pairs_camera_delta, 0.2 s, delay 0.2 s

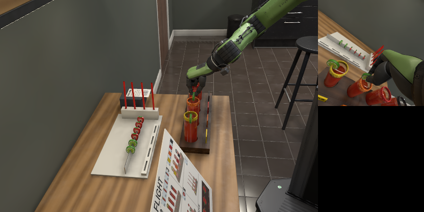R 142 -55 1174, -4 78 63, -97 -18 17, 0, tips 16 37 125, 16 54 126, 7 44 66, -10 42 58. Base. Camera 1644, -6 -84 -55

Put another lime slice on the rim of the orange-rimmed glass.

position x=-2 y=+23 z=+11 rotation rx=-0.9 ry=-0.6 rz=-2.0 thumb thumb_x=+1 thumb_y=+9 thumb_z=-3 index index_x=+1 index_y=-8 index_z=-3 middle middle_x=+0 middle_y=+0 middle_z=+0 ring ring_x=+0 ring_y=+0 ring_z=+0 | base forward=+0 left=+0 turn_left=+0.0
